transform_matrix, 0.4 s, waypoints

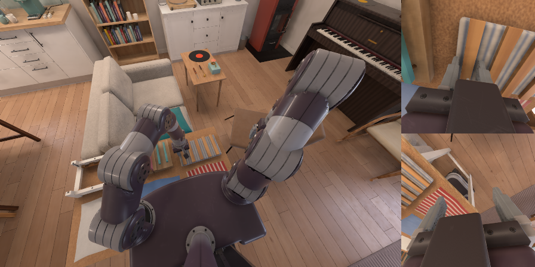R 245 -422 251, 0 1 -100, -48 -88 -1, 94. L 382 -16 36, -1 1 -100, 0 -100 -1, 36. Base. Camera 7 -23 859, 50 -16 -85, -30 -95 0
right matrix: 0.878 -0.478 -0.004 0.245 -0.478 -0.878 0.008 -0.422 -0.008 -0.005 -1.000 0.251; gripper: 0.094
left matrix: 1.000 -0.001 -0.007 0.382 0.000 -1.000 0.007 -0.016 -0.007 -0.007 -1.000 0.036; gripper: 0.036
base: 0.000 0.000 0.000

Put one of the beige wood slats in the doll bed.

left matrix: 1.000 -0.001 -0.006 0.383 -0.001 -1.000 0.007 -0.017 -0.006 -0.007 -1.000 0.034
